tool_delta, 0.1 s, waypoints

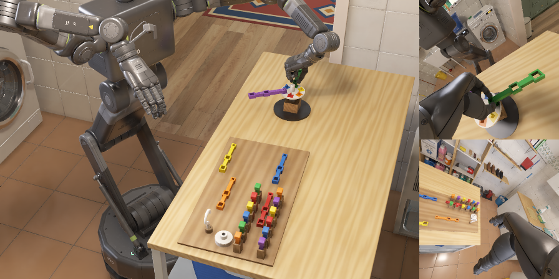R -201 974 1370, 0 100 0, 68 0 -73, 96, tips 15 -12 123, 21 106 124, 4 106 125, -13 107 122, -28 104 102. L 279 1235 1856, 3 100 8, 95 0 -33, 3, tips 15 -35 124, 16 -60 125, 6 -45 63, -10 -43 56, -22 -41 51. Base. Camera 1352, -2 63 78, 100 3 0

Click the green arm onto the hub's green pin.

R500500500500500500500 L501500508500499500497t502485495i503515495m500500500r500500500l501501501 B500501500
